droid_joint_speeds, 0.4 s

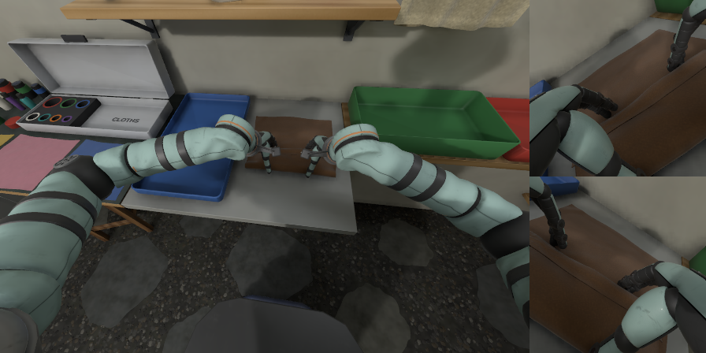R joints 65 42 -50 110 62 -92 105, 565 -47 20, 0 29 -96, 100 -1 0, 81, tips 13 -11 103, 18 89 104, 3 89 106. L joints 70 48 -56 111 63 -84 105, 565 61 21, 0 -29 -96, -100 1 0, 81, tips 13 10 103, 18 -89 104, 3 -90 105. Torso joints 141. Base. Head 9 41. Camera 213 12 455, 54 11 -83, 14 -99 -4

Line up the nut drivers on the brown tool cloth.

[-0.01, 0.00, 0.00, 0.00, -0.02, 0.01, -0.01, 0.00, 0.000, 0.002, 0.001, 0.000, -0.003, 0.001, 0.000, 0.000, 0.000, -0.01, -0.01, -0.01, 0.00, -0.02, 0.00, 0.00, 0.00, 0.000, -0.009, 0.001, 0.000, 0.006, 0.001, 0.000, 0.004, 0.001, 0.000, 0.000, 0.000, 0.000, 0.00, 0.00]
